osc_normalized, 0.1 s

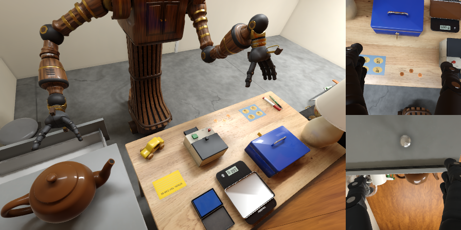R 532 -628 312, 100 -7 0, 7 100 0, 126, tips 0 -76 145, 23 74 147, 0 74 146, -23 74 146. L 695 238 496, 57 0 -82, 0 -100 0, 126, tips 0 76 145, 23 -74 147, 0 -74 147, -23 -74 147. Camera 1033 -449 916, -54 38 -75, 47 88 11

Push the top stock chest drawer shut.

[-0.006, -0.002, -0.002, 0.000, 0.000, 0.000, -1.00, 0.000, 0.000, 0.000, 0.000, 0.000, 0.000, 0.000, 0.000, 0.000, 0.000, 0.000, 0.000, 0.000, -0.001, 0.000, 0.000, 0.000, 0.000, -1.00, 0.000, 0.000, 0.000, 0.000, 0.000, 0.000, 0.000, 0.000, 0.000, 0.000, 0.000, 0.000]
